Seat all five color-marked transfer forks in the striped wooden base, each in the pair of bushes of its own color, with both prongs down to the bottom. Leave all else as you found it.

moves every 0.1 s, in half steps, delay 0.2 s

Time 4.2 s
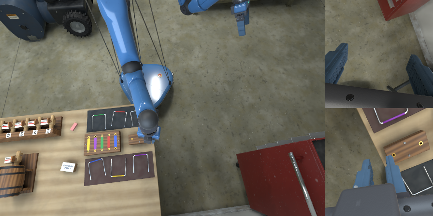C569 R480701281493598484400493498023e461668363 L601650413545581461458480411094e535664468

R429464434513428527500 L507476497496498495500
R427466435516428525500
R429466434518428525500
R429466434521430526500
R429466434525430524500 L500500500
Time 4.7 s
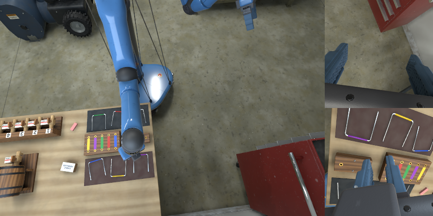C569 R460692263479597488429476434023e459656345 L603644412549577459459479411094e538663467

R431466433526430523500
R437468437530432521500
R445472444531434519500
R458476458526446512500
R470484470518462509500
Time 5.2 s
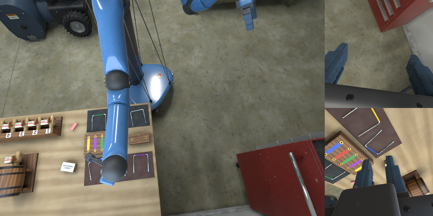C569 R442684245465593496489491401023e455635327 L603644412549577459459479411094e538663467

R485490483509478505500
hold
R502498499498500501500
R503500501
hold
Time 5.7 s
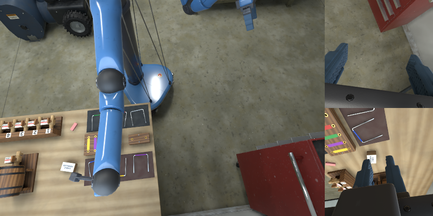C569 R438681241461592497507500400023e455627322 L603644412549577459459479411094e537663467

hold
hold
R498506501 L500506500
R498516501e500514500 L500516500e500516500
R500526500e500530500 L500526500e502530499
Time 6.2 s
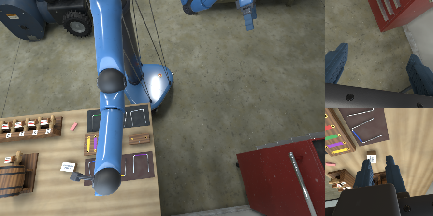C569 R438682241461592497507500400023e455628323 L603644412549577459459479411094e537663467

R502536499e500538500 L500536500e502538499
R502544499e500538500 L500544500e497542504
R500548500e500538500 L500548500e495544504
R498544501e500538500 L500544500e497544504
R498540501e500538500 L499540503e498542501
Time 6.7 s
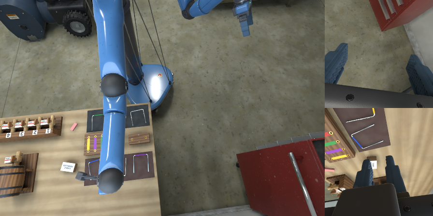C569 R438693241461592497507500400023e455637323 L603655411549577459459479411094e537673467

R500536500e500538500 L499536503e500540500
R500536500e500538500 L500538500e500540500
R500536500e500538500 L500536500e500538500
R501540502e500538500 L500538500e498540501
R501538502e500538500 L500538500e500538500
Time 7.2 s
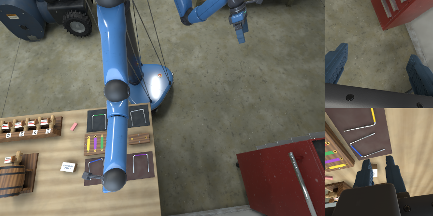C569 R438704241461592497507500400023e455648323 L603666412549577459459479411094e537684468

R500534500e500538500 L498536501e500538500
R498536501e500538500 L498536501e500540500
R498536501e500538500 L500536500e502538499
R500536500e500538500 L500536500e502538499
R500538500e500538500 L500538500e500540500
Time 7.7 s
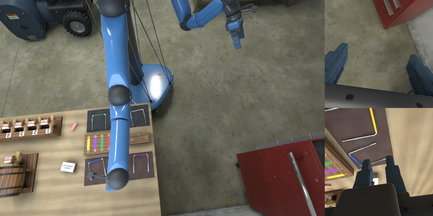C569 R438714241461592497507500400023e455659323 L603677412549577459459479411094e536695468

R500540500e500538500 L501540502e498540501
R500536500e500538500 L501538502e500540500
R500536500e500540500 L498536501e502540499
R500534500e500542500 L498534501e503538496
R500528500e500542500 L500528500e506536495
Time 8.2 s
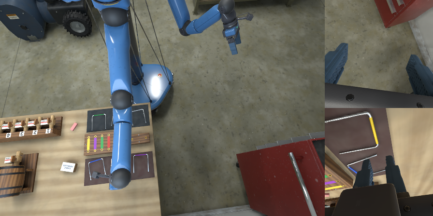C569 R438725241461592497507500400023e455669323 L603688412549577459459479411094e537706468

R500518500e500528500 L500518500e505524496
hold
hold
R499500503
hold
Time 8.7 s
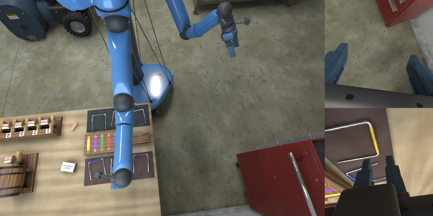C569 R438729241461592497507500400023e455675322 L603692412549577459459479411094e538711467

hold
R500526500
R499550503502498499500
R499548503 L500500500
R498534501
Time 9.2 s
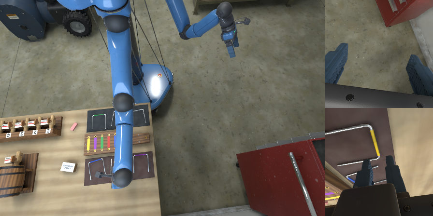C569 R438735241462592497508500400023e455675322 L603692412549577459459479411094e537711467

R500522500
R500514500
R500508500
hold
hold
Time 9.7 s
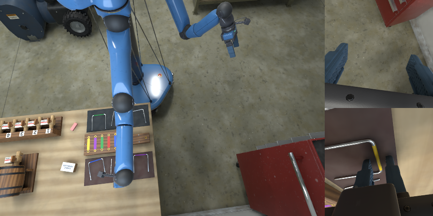C569 R438740241462592497508500400023e455673322 L603692412549577459459479411094e537711467

R500508500500500500476
hold
hold
hold
hold
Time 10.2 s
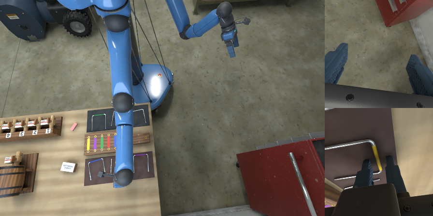C569 R438740241461592497508500400024e455673322 L603692412549577459459479411094e537711467

hold
hold
hold
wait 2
R496488502495506504500
R495466504489512510500
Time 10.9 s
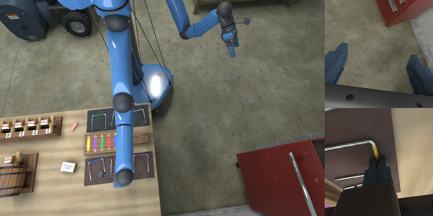C569 R438740241462592497508500400003e455673322 L603692412549577459459479411094e537711467

R489444510480520518500
R481432520472528524500
R472430531465534528500
R462430542462540531500
R452434549461542534500
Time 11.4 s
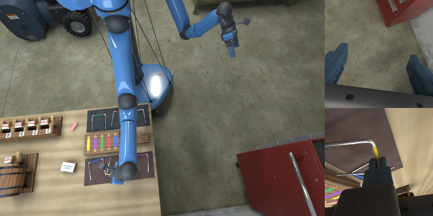C569 R434726245445582487489477403003e457689331 L603692412549577459459479411094e537711467

R448440553461542534500
R445446557459542535500
R442452560459542535500
R440460564459542535500
R438466565459542535500
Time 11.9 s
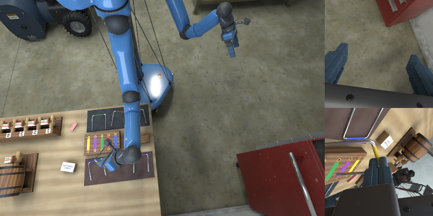C569 R420710260418555488468437429004e457702343 L603692412549577459459479411094e537711467

R436472566459542535500
R434480567459544535500
R438492565459542535500
R444506560459542535500
R457520545465536530500
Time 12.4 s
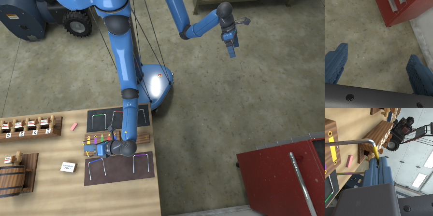C569 R403704278403524508474407473004e453709351 L603692412549577459459479411094e537711467

R476528525474528524500
R490522511483518515500
R497510504
R499502503
hold
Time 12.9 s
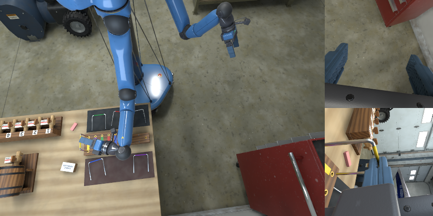C569 R397709285404510526489401498004e450708349 L603692412549577459459479411094e537711467

hold
R498502501
R497506499
R497508499
R498506501
